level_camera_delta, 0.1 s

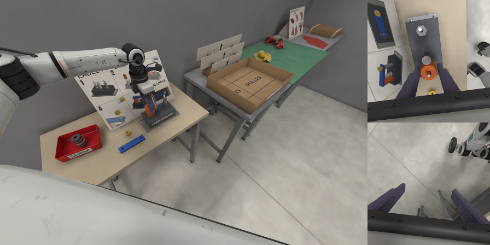R 546 202 58, 0 100 0, -97 0 24, 128. L -175 442 447, 0 100 0, 62 0 -78, 47. Camera 544, 0 78 63, 100 0 0

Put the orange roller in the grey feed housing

R500500500500500500500 L500501500500500500512
